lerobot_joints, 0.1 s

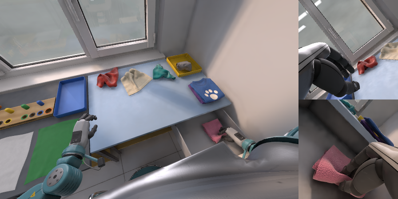R joints -27 14 46 75 107 -48 -98, 204 -526 619, 32 0 -95, 95 0 32, 6, tips 11 30 125, 22 50 126, 4 53 126. L joints 15 50 -60 134 -45 -58 85, 426 141 847, 61 -18 -77, -77 10 -63, 20, tips 15 -29 124, 21 -64 125, 4 -64 125. Torso joints 263. Base. Head -20 54. Camera 154 -25 1307, 55 -20 -81, -34 -94 0
{"right_j1.pos": -26.8, "right_j2.pos": 14.1, "right_j3.pos": 46.1, "right_j4.pos": 75.1, "right_j5.pos": 106.8, "right_j6.pos": -48.2, "right_j7.pos": -98.1, "right_grip.pos": 6, "right_thumb_x.pos": 10.7, "right_thumb_y.pos": 30.3, "right_thumb_z.pos": 124.6, "right_index_x.pos": 21.9, "right_index_y.pos": 49.7, "right_index_z.pos": 125.5, "right_middle_x.pos": 4.1, "right_middle_y.pos": 53.3, "right_middle_z.pos": 126.0, "left_j1.pos": 15.4, "left_j2.pos": 50.0, "left_j3.pos": -59.5, "left_j4.pos": 134.3, "left_j5.pos": -45.1, "left_j6.pos": -57.9, "left_j7.pos": 85.2, "left_grip.pos": 21, "left_thumb_x.pos": 15.2, "left_thumb_y.pos": -29.0, "left_thumb_z.pos": 124.5, "left_index_x.pos": 21.3, "left_index_y.pos": -64.4, "left_index_z.pos": 125.3, "left_middle_x.pos": 3.9, "left_middle_y.pos": -64.4, "left_middle_z.pos": 125.3, "t1.pos": 263.2, "forward.pos": 0.0, "left.pos": 0.0, "turn_left.pos": 0.0, "pan.pos": -20.1, "tilt.pos": 54.5}

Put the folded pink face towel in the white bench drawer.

{"right_j1.pos": -27.3, "right_j2.pos": 13.9, "right_j3.pos": 46.3, "right_j4.pos": 75.5, "right_j5.pos": 106.9, "right_j6.pos": -48.4, "right_j7.pos": -98.1, "right_grip.pos": 32, "right_thumb_x.pos": 15.3, "right_thumb_y.pos": 21.3, "right_thumb_z.pos": 124.5, "right_index_x.pos": 21.8, "right_index_y.pos": 70.6, "right_index_z.pos": 126.1, "right_middle_x.pos": 4.1, "right_middle_y.pos": 69.7, "right_middle_z.pos": 125.5, "left_j1.pos": 15.4, "left_j2.pos": 50.0, "left_j3.pos": -59.5, "left_j4.pos": 134.3, "left_j5.pos": -45.1, "left_j6.pos": -57.9, "left_j7.pos": 85.2, "left_grip.pos": 21, "left_thumb_x.pos": 15.2, "left_thumb_y.pos": -28.5, "left_thumb_z.pos": 124.7, "left_index_x.pos": 21.3, "left_index_y.pos": -64.4, "left_index_z.pos": 125.3, "left_middle_x.pos": 3.9, "left_middle_y.pos": -65.1, "left_middle_z.pos": 125.3, "t1.pos": 263.1, "forward.pos": 0.0, "left.pos": 0.0, "turn_left.pos": 0.0, "pan.pos": -20.1, "tilt.pos": 54.5}
